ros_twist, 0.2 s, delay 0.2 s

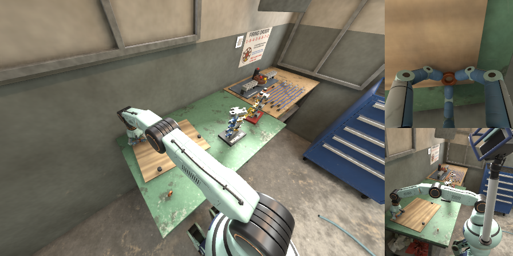R 686 125 11, 10 1 -100, 64 76 7, 26, tips 0 -21 133, 18 11 133, -18 10 133. Base. Head -37 47. Camera 38 161 709, 55 -42 -73, -61 -80 0

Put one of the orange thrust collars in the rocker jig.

twist: {linear: {x: -0.008, y: -0.011, z: 0.110}, angular: {x: 0.00, y: 0.00, z: 0.00}}
gripper: {position: 0.009}
thumb: {thumb_x: 0.000, thumb_y: 0.007, thumb_z: -0.005}
index: {index_x: 0.000, index_y: 0.000, index_z: 0.000}
middle: {middle_x: -0.002, middle_y: 0.000, middle_z: 0.005}
cmd_vel: {linear: {x: 0.000, y: 0.000}, angular: {z: 0.00}}
head: {pan: 0.00, tilt: 0.00}
